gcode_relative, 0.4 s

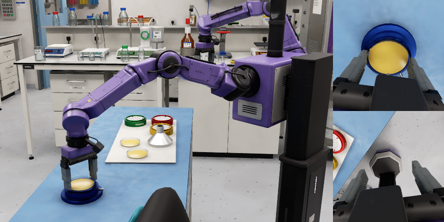R 508 -123 269, 0 0 -100, 0 -100 0, 94. L 253 797 50, 0 0 -100, 0 -100 0, 84. Camera -724 1392 606, 68 -68 -28, -71 -70 -1

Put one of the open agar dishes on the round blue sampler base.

T2 G91 G1 X0.0 Y0.0 Z0.0 A0.0 B0.0 C0.0 S94.0
